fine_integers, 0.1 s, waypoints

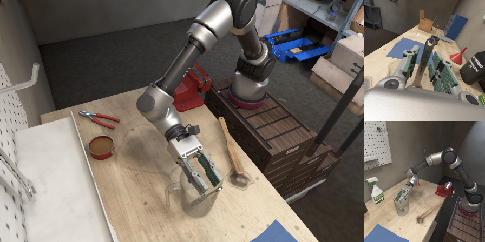R 762 336 1065, -11 97 -23, 99 12 1, 34. Camera 1027 619 1681, -36 -60 -72, -89 46 6
76229,33618,106466,-12778,-14485,-10167,3403

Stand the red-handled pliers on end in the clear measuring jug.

76607,30064,108466,-12769,-14488,-10173,3400
